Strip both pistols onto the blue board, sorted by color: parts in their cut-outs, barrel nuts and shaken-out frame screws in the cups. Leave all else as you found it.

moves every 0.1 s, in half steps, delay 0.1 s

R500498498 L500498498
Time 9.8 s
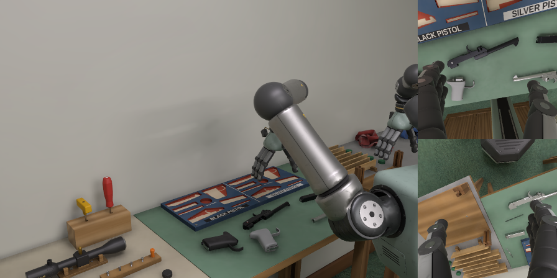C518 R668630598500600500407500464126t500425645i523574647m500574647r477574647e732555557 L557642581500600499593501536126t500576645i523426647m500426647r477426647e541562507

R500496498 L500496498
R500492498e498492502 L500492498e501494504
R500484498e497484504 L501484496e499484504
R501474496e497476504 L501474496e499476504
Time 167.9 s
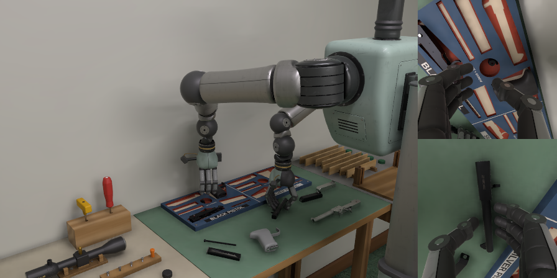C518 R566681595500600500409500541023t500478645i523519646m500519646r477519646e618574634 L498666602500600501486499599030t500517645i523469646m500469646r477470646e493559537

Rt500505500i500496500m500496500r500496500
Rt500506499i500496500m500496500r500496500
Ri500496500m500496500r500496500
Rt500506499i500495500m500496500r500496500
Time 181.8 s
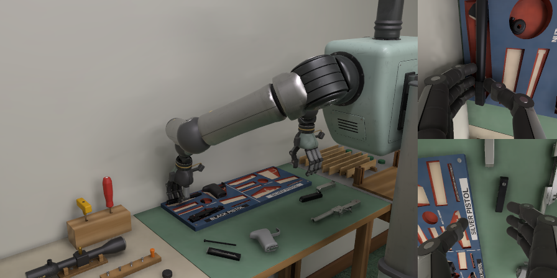C518 R590654621500600500562500421061t500460645i523538646m500538646r477539646e648546648 L472677598487598518557522421012t500503642i523475647m500473647r477474648e492587515

Li500508499r500515496
Li500510497r500514496
hold
hold
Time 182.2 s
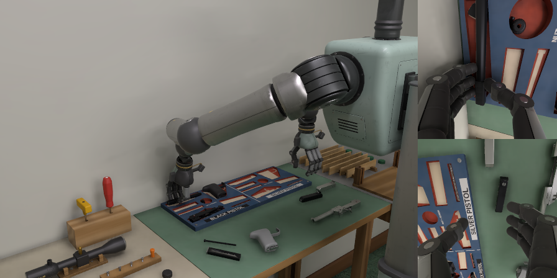C518 R590654621500600500562500421061t500460645i523538646m500538646r477539646e648546648 L472677598486597518557522421012t500503642i523476648m500473647r477475648e492587514

L502496500500502500500t500493496i500500499m500506498r500501499
L500494500t500499500i500500501m500499500r500500501
Lt500501500i500499501r500499500
L502492498
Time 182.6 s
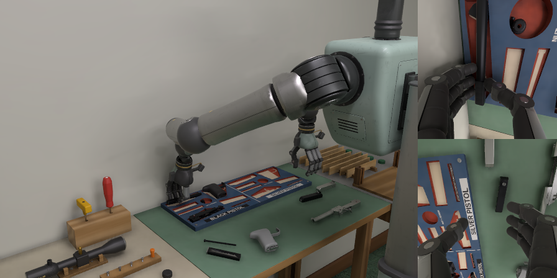C518 R590654621500600500562500421061t500460645i523538646m500538646r477539646e648546648 L472677598487598518557522421013t500503642i523475647m500472647r477473648e492586515

L502490498t500501499i500499500m500499500r500500499
L502490498t500509501i500498499m500497500r500498499
L502488498t500518502i500495499m500494500r500496499
L503484496t500521503i500494499m500492500r500494499
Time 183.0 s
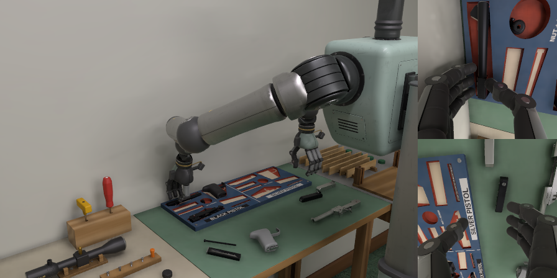C518 R590654621500600500562500421061t500460645i523538646m500538646r477539646e648546648 L472675599487597518557522421019t500507642i523474648m500470647r477473648e491586515

L510468487t500517502i500496499m500494500r500497499
L517454480t500511501i500499499m500498500r500499499
L517458480i500501500r500502500
L512472483i500502500m500502500r500503500
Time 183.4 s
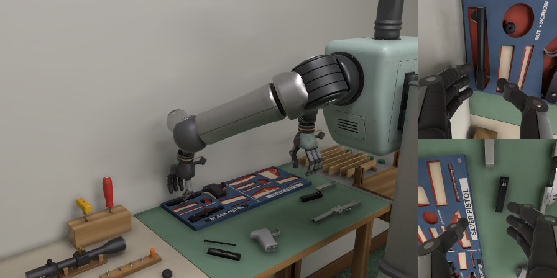C518 R590654621500600500562500421061t500460645i523538646m500538646r477539646e648546648 L474669596486597518556523421042t500524645i523470647m500464647r477469647e489584511

L507486491t500502500i500503500m500503500r500503500
Li500503500m500503500r500503500
Li500503500m500503500
Lm500503500r500502500
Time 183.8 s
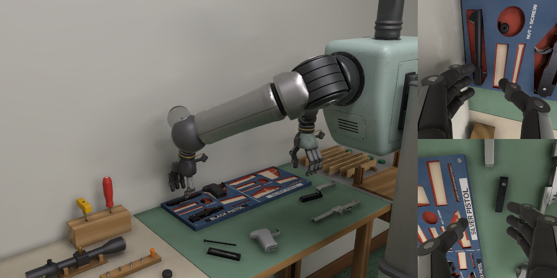C518 R590654621500600500562500421061t500460645i523538646m500538646r477539646e648546648 L475666594486597518557522421043t500527645i523472647m500467647r477472647e488584509

Lm500504500
hold
L502496498m500504500
hold
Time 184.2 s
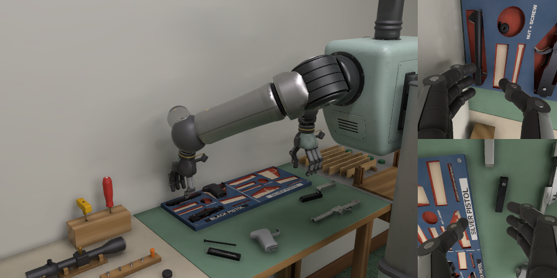C518 R590654621500600500562500421061t500460645i523538646m500538646r477539646e648546648 L475666594486597518557522421040t500528645i523474647m500470647r477474647e488584509

Lm500503500
hold
L504498499
hold
L507498493
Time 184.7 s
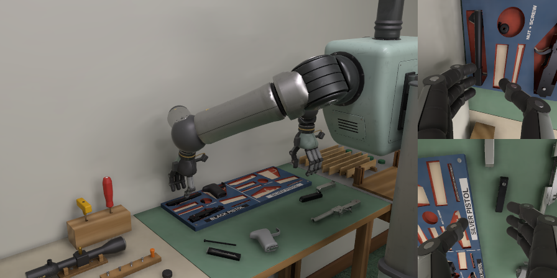C518 R590654621500600500562500421061t500460645i523538646m500538646r477539646e648546648 L475666594486597518557522421036t500528645i523474647m500474647r477474647e488584509

L512498485
L524498469
L541498449
L542500445
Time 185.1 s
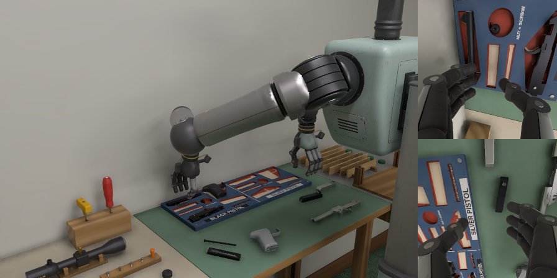C518 R590654621500600500562500421061t500460645i523538646m500538646r477539646e648546648 L479666590486597518556522421036t500528645i523474647m500474647r477474647e488584506

L532500460
L519498478e496496487
hold
hold
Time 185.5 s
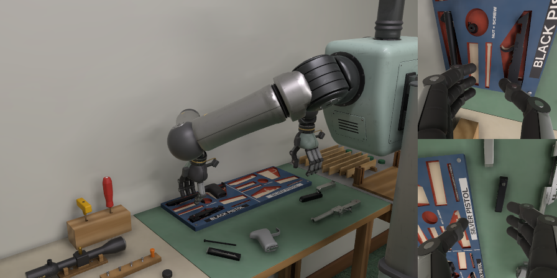C518 R590654621500600500562500421061t500460645i523538646m500538646r477539646e648546648 L485666583486597518556523421036t500528645i523474647m500474647r477474647e487585498

hold
hold
Lt500496501i500501501m500501501r500501501
Lt500480502i500500505m500500504r500500505
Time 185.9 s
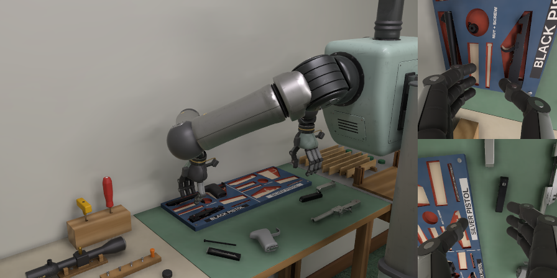C518 R590654621500600500562500421061t500460645i523538646m500538646r477539646e648546648 L485666583486597518556523421036t500528645i523474647m500474647r477474647e487584498

Lt500459499i500511507m500511507r500511507
Lt500443489i500516507m500516507r500516507
Lt500446482i500517504m500517505r500517504
hold
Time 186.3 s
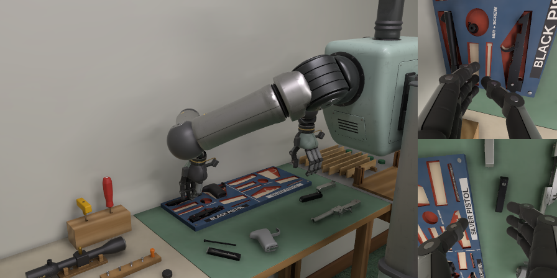C518 R590654621500600500562500421061t500460645i523538646m500538646r477539646e648546648 L485666583486597518556522421000t500491646i523482655m500480655r477482655e487584498

Lt500475485m500516498
Lt500487491i500504499m500517498r500504499
Lt500494495i500505492m500531488r500505492
Lt500506498i500505477m500524474r500505477
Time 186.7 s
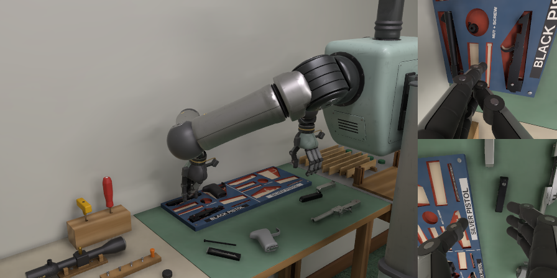C518 R590654621500600500562500421061t500460645i523538646m500538646r477539646e648546648 L485665583486597518556523421000t500481644i523491655m500470658r477491655e487584498

Lt500516499i500498460m500520458r500498460
Lt500517500i500493464m500511456r500493464
Lt500516502m500512464
Lt500507499i500494492m500506481r500494492
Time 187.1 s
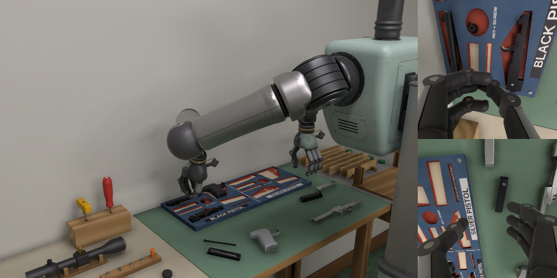C518 R590654621500600500562500421061t500460645i523538646m500538646r477539646e648546648 L485666583486597518556522421000t500491642i523496620m500479632r477496620e487584498

Lt500507500i500495497m500499497r500496497
Lt500505501i500497497m500501497r500497497
R499500492500506500500 L502492498495500495500t500504502i500498497r500498497
R495502477500518500500 L500478500485502488500t500501502e496476546
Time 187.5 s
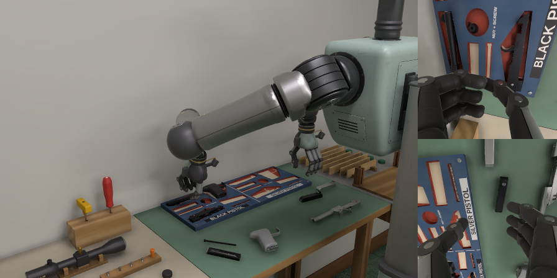C518 R590654621500600500561500421061t500460645i523538646m500538646r477539646e648546648 L485665583487598517557522420000t500501643i523489610m500486611r477489610e487584498

R484506450500540500500 L499468504480502483500i500500499m500501498r500500499e491452565
R471512417500568500500 L501464504476500483500m500501499e490432575
R463516398502584500500 L498472500481498487500e492438561
R462516390502592500500 L496484497491500493500
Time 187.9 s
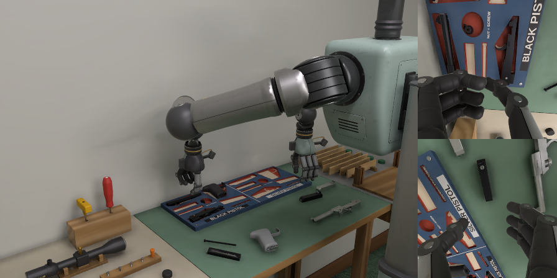C518 R587656611500600500535500406061t500460645i523538646m500538646r477539646e640550647 L485660583497600504557505418000t500501644i523489608m500487609r477489609e485575509

R460514388500594502500e405544459 Lt500499501m500501499
R461514386500596502500 L503498496500500500500
R461514386500596500500e403544441
R460516390500594500500e400520434 Lt500499500m500501500
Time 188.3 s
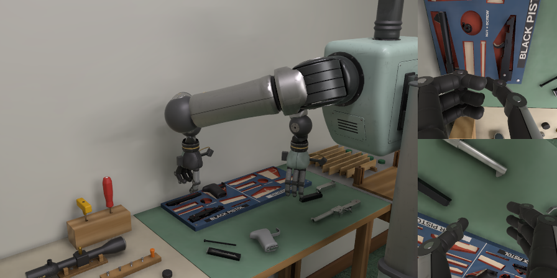C518 R578660587500600500466500406061t500460645i523538646m500538646r477539646e619559639 L484659583500600500558500418000t500501645i523489608m500488608r477489609e484571513

R460514390502594502500e391486423
R462514390502594502500e400484418
R468512405500582502500e431512426
R481508433500558502500
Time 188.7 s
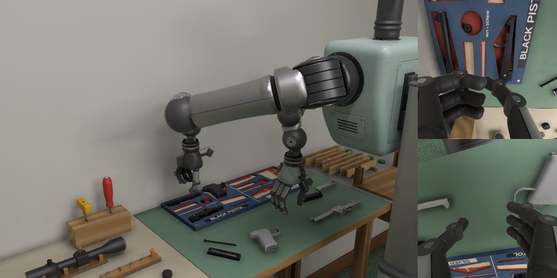C518 R567664560500600501410501457061t500460645i523538646m500538646r477539646e596560621 L484659583500600500558500418000t500500645i523489608m500489608r477489609e484571513

R493504465500534502500
R500502488
hold
R502498498
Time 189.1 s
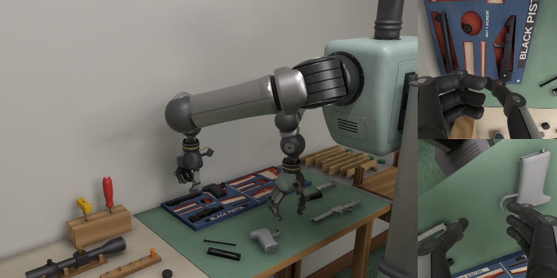C518 R565665553500600500403500477061t500460645i523538646m500538646r477539646e591564614 L484659583500600500558500418000t500500645i523489608m500489608r477489609e485571513

R502498498500500500500
hold
hold
hold
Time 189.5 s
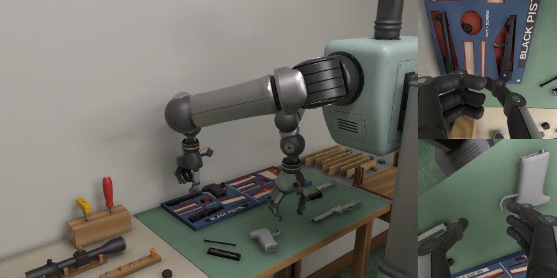C518 R565665553500600500403500477061t500460645i523538646m500538646r477539646e590564614 L484659583500600500558500418000t500500645i523489608m500489608r477489609e485571513

hold
R504500501 B500502500
B498512500
B496526500
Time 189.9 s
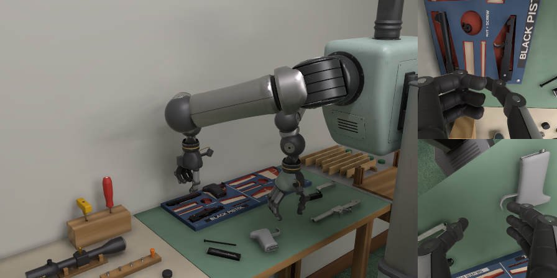C518 R565665553500600500403500477061t500460645i523538646m500538646r477539646e590564614 L484659583500600500558500418000t500500645i523489608m500489608r477489609e484571513

B495539500
R493498489 B495545501
B494546501
B495539500
